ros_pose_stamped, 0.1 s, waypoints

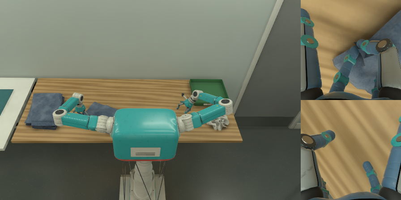R 396 -322 101, -1 49 -87, -1 -87 -49, 69, tips 0 -41 123, 92 0 112, 0 41 123, -91 0 113. L 395 527 30, 1 1 -100, 90 -44 0, 0, tips 0 22 122, 81 0 120, 0 10 120, -84 0 118. Base. Camera -1010 53 1643, 70 -5 -71, -3 -100 4
right_pose: {position: {x: 0.3955, y: -0.3216, z: 0.1010}, orientation: {x: -0.967, y: 0.004, z: 0.006, w: 0.256}}
right_gripper: {position: 0.0692}
right_thumb: {thumb_x: 0.0000, thumb_y: -0.0413, thumb_z: 0.1231}
right_index: {index_x: 0.0923, index_y: 0.0000, index_z: 0.1119}
right_middle: {middle_x: 0.0000, middle_y: 0.0413, middle_z: 0.1233}
right_ring: {ring_x: -0.0907, ring_y: 0.0000, ring_z: 0.1133}
left_pose: {position: {x: 0.3953, y: 0.5271, z: 0.0303}, orientation: {x: -0.849, y: -0.529, z: -0.004, w: 0.001}}
left_gripper: {position: 0.0000}
left_thumb: {thumb_x: 0.0000, thumb_y: 0.0218, thumb_z: 0.1222}
left_index: {index_x: 0.0805, index_y: 0.0000, index_z: 0.1203}
left_middle: {middle_x: 0.0000, middle_y: 0.0101, middle_z: 0.1196}
left_ring: {ring_x: -0.0844, ring_y: 0.0000, ring_z: 0.1179}
base: {forward: 0.0000, left: 0.0000, turn_left: 0.000}

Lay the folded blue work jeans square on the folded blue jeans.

right_pose: {position: {x: 0.3959, y: -0.3215, z: 0.1013}, orientation: {x: -0.967, y: 0.004, z: 0.006, w: 0.256}}
right_gripper: {position: 0.0694}
right_thumb: {thumb_x: 0.0000, thumb_y: -0.0415, thumb_z: 0.1231}
right_index: {index_x: 0.0962, index_y: 0.0000, index_z: 0.1080}
right_middle: {middle_x: 0.0000, middle_y: 0.0416, middle_z: 0.1233}
right_ring: {ring_x: -0.0942, ring_y: 0.0000, ring_z: 0.1099}
left_pose: {position: {x: 0.4158, y: 0.5434, z: 0.0310}, orientation: {x: -0.865, y: -0.501, z: -0.010, w: 0.002}}
left_thumb: {thumb_x: 0.0000, thumb_y: -0.0082, thumb_z: 0.1015}
left_index: {index_x: 0.0846, index_y: 0.0000, index_z: 0.1174}
left_middle: {middle_x: 0.0000, middle_y: 0.0419, middle_z: 0.0800}
left_ring: {ring_x: -0.0851, ring_y: 0.0000, ring_z: 0.1178}
base: {forward: 0.0002, left: 0.0000, turn_left: 0.000}
